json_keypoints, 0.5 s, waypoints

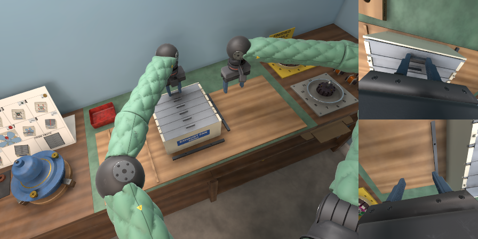R 609 -553 153, 0 -1 -100, 49 87 -1, 70. L 815 -382 148, 0 -1 -100, -49 -87 1, 39. Base. Camera 289 65 879, 45 -38 -81, -75 -65 -11
{"right": {"points": [609.1, -552.2, 272.7, 587.3, -592.3, 153.0, 631.2, -514.0, 152.4]}, "left": {"points": [814.8, -380.8, 268.4, 800.7, -407.9, 148.6, 829.5, -356.6, 148.1]}, "base": [0.0, 0.0, 0.000]}

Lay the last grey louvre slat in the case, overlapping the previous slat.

{"right": {"points": [609.2, -552.1, 272.6, 587.4, -592.3, 152.9, 631.3, -513.9, 152.3]}, "left": {"points": [814.0, -380.8, 267.1, 802.1, -404.5, 147.5, 826.1, -360.9, 146.8]}}
